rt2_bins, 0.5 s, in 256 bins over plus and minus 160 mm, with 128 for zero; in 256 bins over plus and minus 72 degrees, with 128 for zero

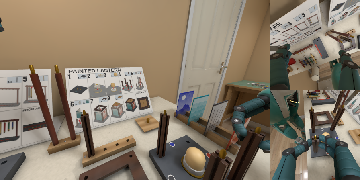R 363 -221 147, -29 74 -61, 92 39 3, 13, tips 0 -14 145, 12 16 146, -12 16 146. L 416 420 376, -1 0 -100, 1 -100 0, 126, tips 0 75 145, 12 -74 147, -12 -74 147. Base. Camera 201 7 291, 95 7 -29, 8 -100 0

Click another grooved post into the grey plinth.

0 128 128 128 128 128 128 198 128 118 130 128 136 129 128 135 129 128 128 128 128 128 128 0 128 128 128 128 128 128 128 128 128 128 128 128
